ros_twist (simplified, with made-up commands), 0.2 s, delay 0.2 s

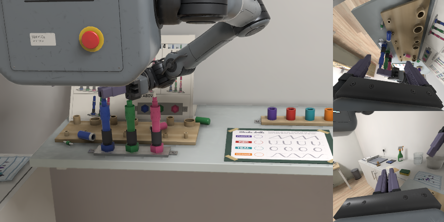R 362 70 184, -73 68 -5, 68 73 3, 8. L 458 215 200, -26 -55 -79, 90 -43 0, 94. Base. Camera -1018 -364 621, 93 17 -33, 17 -98 -4

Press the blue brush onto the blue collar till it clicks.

right_twist: {linear: {x: 0.000, y: 0.003, z: 0.024}, angular: {x: 0.03, y: 0.07, z: 0.00}}
right_gripper: {position: 0.009}
left_twist: {linear: {x: 0.000, y: 0.000, z: 0.000}, angular: {x: 0.00, y: 0.00, z: 0.00}}
left_gripper: {position: 0.094}
cmd_vel: {linear: {x: 0.000, y: 0.000}, angular: {z: 0.00}}
